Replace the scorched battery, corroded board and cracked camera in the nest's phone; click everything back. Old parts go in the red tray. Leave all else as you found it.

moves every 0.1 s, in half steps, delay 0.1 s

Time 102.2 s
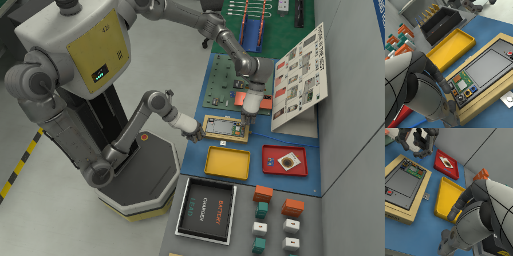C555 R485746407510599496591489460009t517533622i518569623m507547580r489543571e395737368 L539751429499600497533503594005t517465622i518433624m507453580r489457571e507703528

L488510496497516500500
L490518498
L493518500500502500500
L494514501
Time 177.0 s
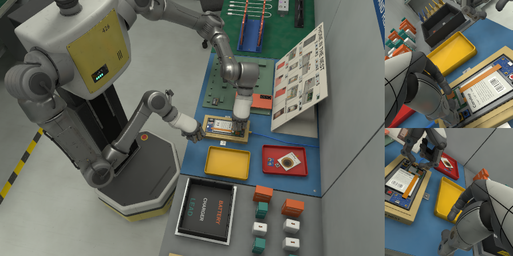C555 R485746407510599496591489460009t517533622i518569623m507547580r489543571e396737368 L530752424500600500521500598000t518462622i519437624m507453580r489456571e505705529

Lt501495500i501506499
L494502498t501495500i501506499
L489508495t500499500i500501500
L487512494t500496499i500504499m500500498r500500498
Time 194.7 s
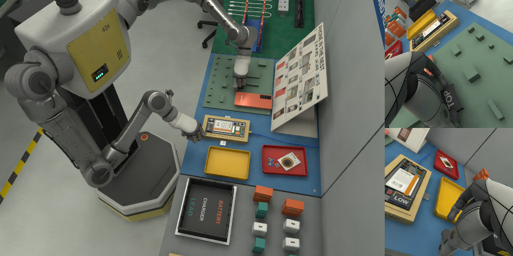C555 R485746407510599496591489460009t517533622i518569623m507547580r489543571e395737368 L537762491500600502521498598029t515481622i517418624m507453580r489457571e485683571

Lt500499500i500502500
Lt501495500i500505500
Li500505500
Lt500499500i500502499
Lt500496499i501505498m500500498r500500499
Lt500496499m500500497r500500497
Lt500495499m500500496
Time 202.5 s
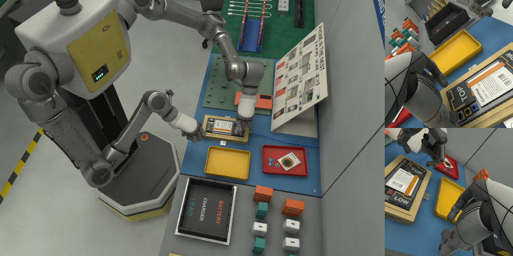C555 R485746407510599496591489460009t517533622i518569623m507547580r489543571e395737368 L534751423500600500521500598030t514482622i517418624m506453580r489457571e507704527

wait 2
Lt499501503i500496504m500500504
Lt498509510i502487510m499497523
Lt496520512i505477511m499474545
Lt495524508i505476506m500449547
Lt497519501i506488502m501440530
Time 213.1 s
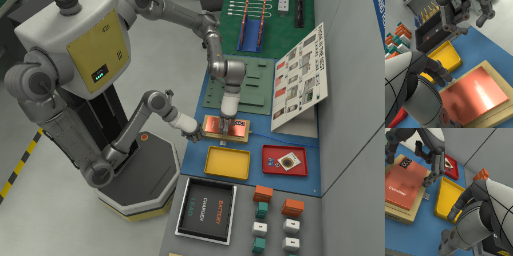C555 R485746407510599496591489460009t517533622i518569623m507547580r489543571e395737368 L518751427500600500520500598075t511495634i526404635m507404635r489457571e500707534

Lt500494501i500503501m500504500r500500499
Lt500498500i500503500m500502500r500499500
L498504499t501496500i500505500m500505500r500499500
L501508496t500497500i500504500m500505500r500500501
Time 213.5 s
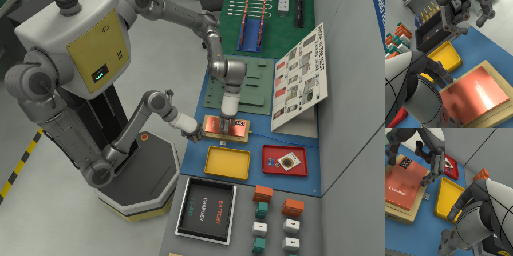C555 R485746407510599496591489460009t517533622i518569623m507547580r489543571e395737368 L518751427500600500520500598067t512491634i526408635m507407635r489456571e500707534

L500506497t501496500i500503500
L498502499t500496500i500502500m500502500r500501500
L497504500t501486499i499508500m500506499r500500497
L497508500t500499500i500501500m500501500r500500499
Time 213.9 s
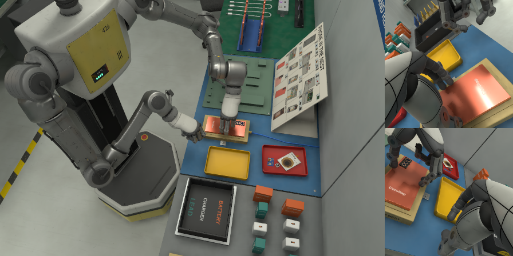C555 R485746407510599496591489460009t517533622i518569623m507547580r489543571e395737368 L519753426500600500520500598058t512487634i526412635m507412635r489457572e500708533

L497510500i500499500
L497514500i500497500r500500502
L497518500t499506500m500498500r500500501
L497520500t499506500i500496500
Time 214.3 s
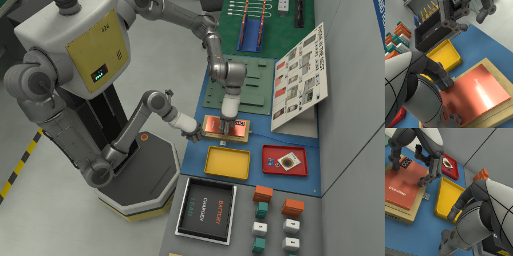C555 R485746407510599496591489460009t517533622i518569623m507547580r489543571e395737368 L518753426500600499520500598051t513482634i525415635m507414635r489457571e500708533

L499524502t499507500i501495500
L498524503i501494501m500498501
L499526504t499507501i501493501
L499524504t499508501i501492501m500497501
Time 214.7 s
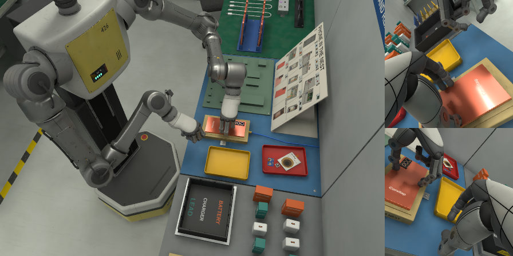C555 R485746407510599496591489460009t517533622i518569623m507547580r489543571e395737368 L518754426501600499520500598052t513484633i525416635m507414635r489457571e500709533

L499518504i501491501
L498512503t498509501i501490501
L498502503m500497501
L495492504t498509500i501490500
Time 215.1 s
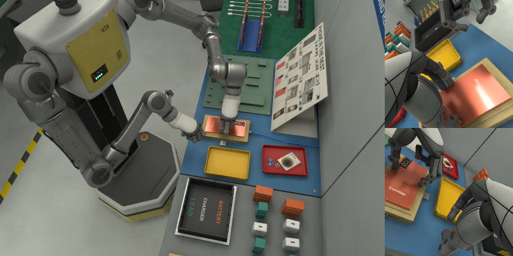C555 R485747407510599496591489460009t517533622i518569623m507547580r489543571e396737368 L519753426500600500520500598057t513486634i526413636m507412635r489457571e500708533

L490482503t500501500i500500499
L489476502t501496500i499505500m500501500
L492484501t501494500i499506500
L496494499
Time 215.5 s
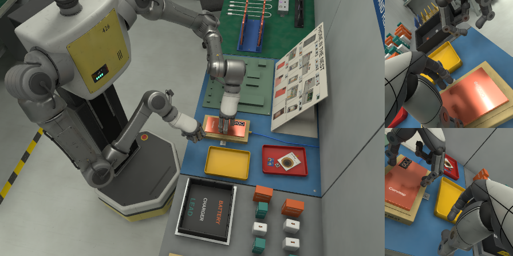C555 R485746407510599496591489460009t517533622i518569623m507547580r489543571e396737368 L517750427500600500520500598063t512489634i526410635m507411636r489457571e501707534

hold
hold
R496488492t500497500i500502500 L497480500t500502500i500497500m500498500
R493478485t499494500i499506500 L498462503t499506500i500494500m500494500
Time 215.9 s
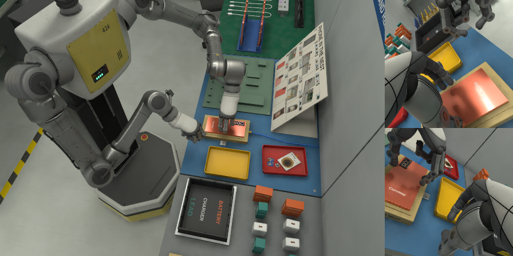C555 R485746407510599496591489460009t517533622i518569623m507547580r489543571e396737368 L517750427500600500520500598058t512486634i525412635m507411636r489457571e501707534

R493472483t499491500i499509500 L503450520t499509500i500491500m500491500
R494470481t498489500i498510500 L506448536t498511500i500490500m500489500
R495470482t498489502i499511502 L510452549i500492500
R495468482t498489506i499511506 L512458555i500496500
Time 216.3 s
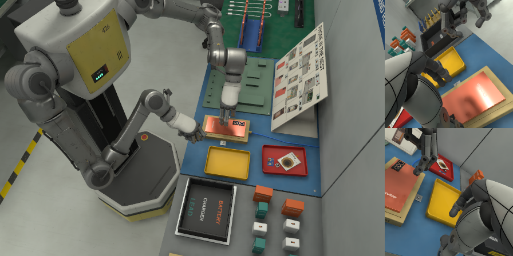C555 R484740403510599496591489460024t515523622i517579623m507547580r489543571e396736366 L519739432500600500520500598079t511497634i526401636m507401636r489457571e503701538

R494470481t499493505 L515462559
R492470480t499496503 L513464558
R493472483t499498501e510490485 L511468547e494466537
R494474484t500499500 L507476535
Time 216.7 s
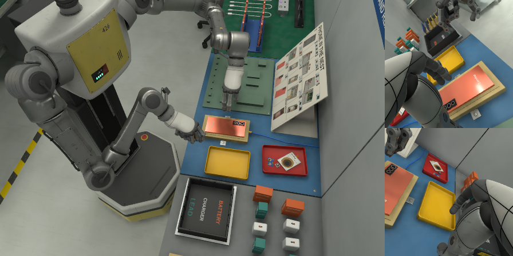C555 R483734399510599496591489460038t513514628i516589629m507547580r489543571e398735364 L522731445501600499520500598084t510499634i526399636m507399636r489457571e502691550

R496484488t500499500 L503486520
hold
hold
hold
hold
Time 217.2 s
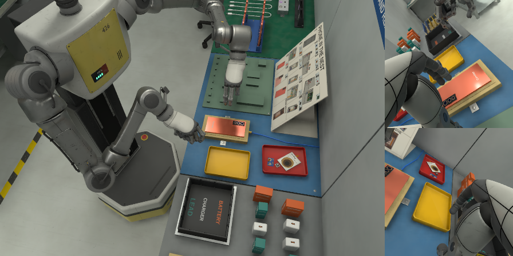C555 R483731397510599496591489460039t513513628i516589629m507547580r489543571e399734363 L523729448500600500520500598084t510499634i526399636m507399636r489457571e501687554

hold
R496500499
hold
hold
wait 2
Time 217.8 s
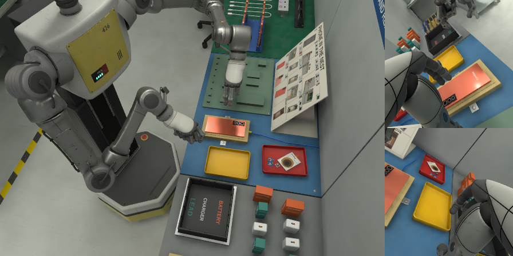C555 R483732397510599496591489460039t513513628i516589629m507547580r489543571e399734363 L523729448500600500520500598084t510499634i526399636m507399636r489457571e501687554

hold
hold
hold
hold
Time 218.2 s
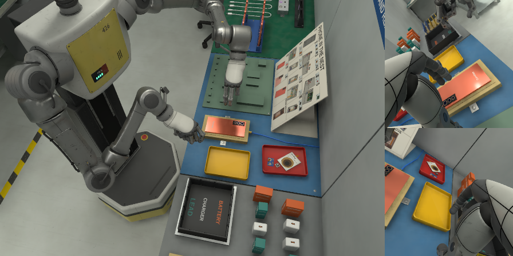C555 R483732397510599496591489460039t513513628i516589629m507547580r489543571e399734363 L523729448500600500520500598084t510499634i526399636m507399636r489457571e501687554

hold
hold
hold
hold
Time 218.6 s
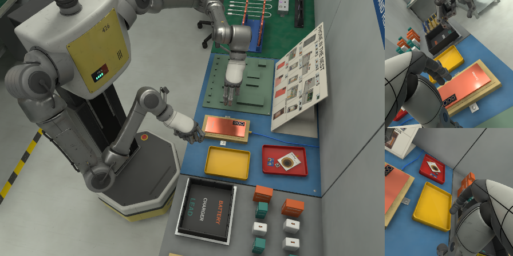C555 R483732397510599496591489460039t513513628i516589629m507547580r489543571e399734363 L523729448500600500520500598084t510499634i526399636m507399636r489457571e501687554

done
